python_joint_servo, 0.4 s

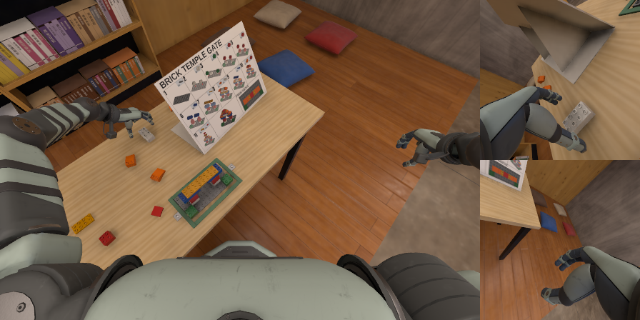R joints 135 102 62 123 77 17 -61, 390 -442 938, -1 0 -100, 98 -18 -1, 44, tips 13 11 104, 20 67 105, 5 68 105, -8 34 55. L joints 93 39 19 50 -19 -36 -71, 597 379 774, 0 1 -100, -73 68 1, 78, tips 13 6 105, 20 -84 105, 5 -85 105, -8 -34 55. Torso joints 706. Base. Head 0 62. Camera 116 0 1422, 47 0 -88, 0 -100 0
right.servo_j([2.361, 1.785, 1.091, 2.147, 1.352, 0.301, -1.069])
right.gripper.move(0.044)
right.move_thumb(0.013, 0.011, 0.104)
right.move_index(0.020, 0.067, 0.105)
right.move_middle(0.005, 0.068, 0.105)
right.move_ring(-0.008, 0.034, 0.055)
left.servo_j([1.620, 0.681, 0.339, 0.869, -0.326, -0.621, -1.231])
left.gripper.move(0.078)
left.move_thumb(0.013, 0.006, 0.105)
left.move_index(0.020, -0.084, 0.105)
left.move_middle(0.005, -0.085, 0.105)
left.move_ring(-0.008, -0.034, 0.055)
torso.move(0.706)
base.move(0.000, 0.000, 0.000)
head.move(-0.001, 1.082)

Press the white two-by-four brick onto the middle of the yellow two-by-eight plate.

right.move_index(0.020, 0.068, 0.105)
left.servo_j([1.559, 0.665, 0.368, 0.822, -0.331, -0.608, -1.217])
left.gripper.move(0.049)
left.move_thumb(0.013, -0.008, 0.105)
left.move_index(0.020, -0.072, 0.106)
left.move_middle(0.005, -0.072, 0.105)
